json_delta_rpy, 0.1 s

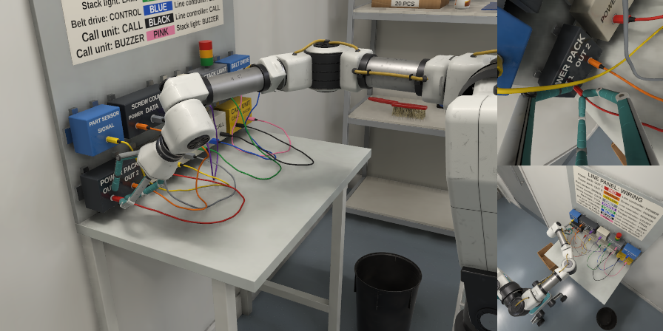R 770 124 71, 73 7 -68, -68 -6 -73, 19, tips 0 -25 200, 7 9 197, -7 9 197. Base. Camera -56 759 584, 54 -73 -41, -81 -58 -4

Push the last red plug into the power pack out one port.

{"arm": {"position": {"x": 2.3, "y": -0.3, "z": 1.1}, "grip": 0.03}}
